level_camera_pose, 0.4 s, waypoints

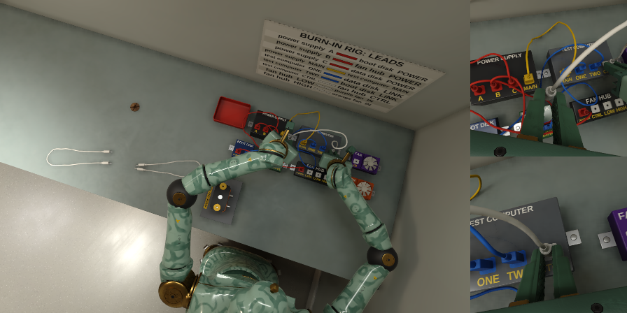R 400 1205 243, 18 80 57, 95 1 -32, 10. L 192 1048 255, 39 82 41, 73 0 -68, 11. Base. Camera 1272, 1 98 19, 100 -1 0
R600801311518580557595501468010 L548762314539582541573500432011 B500500500

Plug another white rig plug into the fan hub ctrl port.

R600801311518582555595501468025 L548762314539582541573500432000
